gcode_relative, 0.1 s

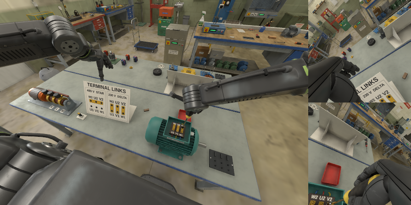R 452 -39 397, -1 4 -100, 91 -40 -3, 21, tips 13 21 104, 18 52 104, 3 56 104, -11 49 101, -23 52 92. L 443 371 527, 0 0 -100, -98 -21 0, 81, tips 13 10 103, 18 -89 104, 3 -90 105, -11 -90 102, -24 -88 86. Base. Camera 125 28 802, 61 21 -77, 33 -94 0

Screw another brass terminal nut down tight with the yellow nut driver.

T1 G91 G1 X0.7 Y0.4 Z4.2 A0.1 B0.0 C4.4 S6.2
